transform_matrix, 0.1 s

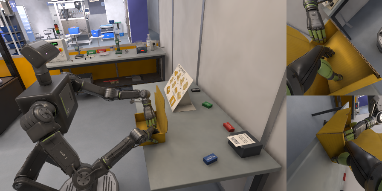R 573 -120 807, 64 0 -77, 0 100 0, 5, tips 13 50 124, 21 69 125, 4 70 125, -12 70 121, -28 70 109. L 557 57 798, 10 2 -100, 1 100 2, 81, tips 15 1 124, 22 -95 126, 4 -94 125, -12 -95 122, -27 -93 108. Base. Camera 452 -853 1530, 8 88 -47, 99 -13 -8
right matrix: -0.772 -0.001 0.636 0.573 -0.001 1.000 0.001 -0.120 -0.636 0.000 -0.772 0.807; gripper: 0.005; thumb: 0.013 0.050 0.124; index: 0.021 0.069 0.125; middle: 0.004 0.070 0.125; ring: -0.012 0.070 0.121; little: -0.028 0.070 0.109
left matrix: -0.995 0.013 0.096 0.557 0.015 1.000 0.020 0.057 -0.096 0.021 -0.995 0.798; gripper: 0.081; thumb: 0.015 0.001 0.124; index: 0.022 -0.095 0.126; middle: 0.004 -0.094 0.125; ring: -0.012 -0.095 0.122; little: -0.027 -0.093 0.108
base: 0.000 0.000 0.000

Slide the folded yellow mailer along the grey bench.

right matrix: -0.773 -0.002 0.634 0.573 -0.005 1.000 -0.004 -0.117 -0.634 -0.006 -0.773 0.803; gripper: 0.000; thumb: 0.016 0.063 0.118; index: 0.021 0.062 0.124; middle: 0.004 0.066 0.123; ring: -0.012 0.068 0.121; little: -0.027 0.069 0.109
left matrix: -0.996 0.014 0.092 0.557 0.017 0.999 0.030 0.063 -0.092 0.031 -0.995 0.795; gripper: 0.079; thumb: 0.015 0.000 0.124; index: 0.023 -0.090 0.126; little: -0.028 -0.095 0.107
base: 0.004 0.024 0.000
